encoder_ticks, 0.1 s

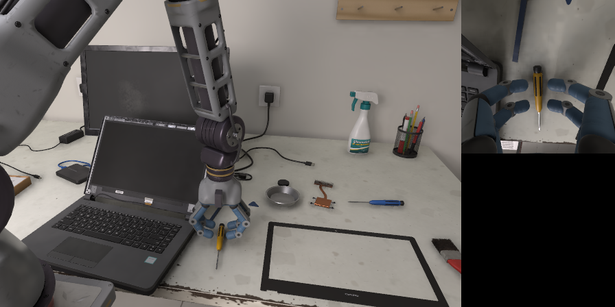R joints 32 40 125 -1 16 52, 663 -231 15, -1 0 -100, 12 -99 0, 27, tips 18 -21 130, 18 22 131, -18 22 131, -18 -22 131. Torso joints 390. Base. Camera 45 -363 499, 90 16 -41, 18 -98 1
2408,2503,3467,2042,2229,2643,27,18,-21,130,18,22,131,-18,22,131,-18,-22,131,390,0,0,2048

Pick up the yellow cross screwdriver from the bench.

2409,2520,3464,2040,2213,2643,27,18,-21,131,18,22,131,-18,22,131,-18,-22,131,390,0,0,2048
